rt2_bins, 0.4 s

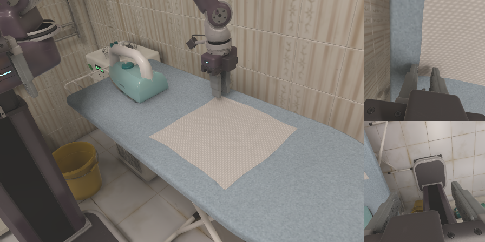R 347 27 1134, 0 0 -100, 0 -100 0, 94. L 345 541 908, 0 0 -100, -2 -100 0, 25. Camera 830 1 1336, -64 50 -59, 68 73 -11

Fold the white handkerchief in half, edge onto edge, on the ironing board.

0 128 128 128 128 128 128 0 124 131 123 130 129 128 188
